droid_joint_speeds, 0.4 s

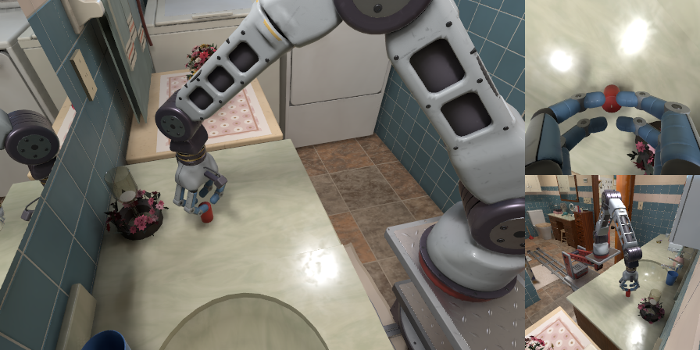R joints 28 35 98 0 46 -68, 825 -268 61, 1 0 -100, 77 64 0, 12, tips 18 -16 130, 18 12 130, -18 12 130, -18 -15 130. Torso joints 313. Base. Camera 772 238 612, -13 -71 -69, -98 22 -3

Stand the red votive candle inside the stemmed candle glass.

[0.00, 0.00, 0.00, 0.00, 0.00, 0.00, 0.76, 0.000, -0.001, -0.001, 0.000, 0.004, 0.001, 0.000, 0.004, 0.000, 0.000, -0.003, 0.000, 0.000, 0.000, 0.000, 0.000]
